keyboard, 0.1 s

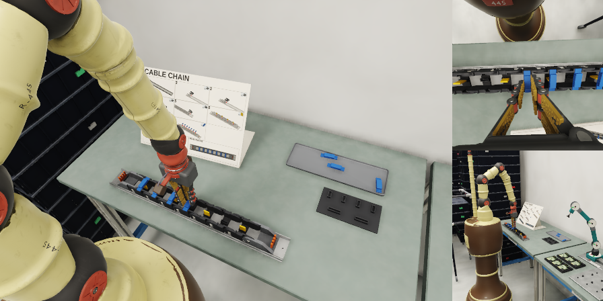R -176 760 472, 0 100 1, -89 0 45, 15. Base. Camera 824, -6 75 66, 100 8 0

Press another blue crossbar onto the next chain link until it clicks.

> f3 x8
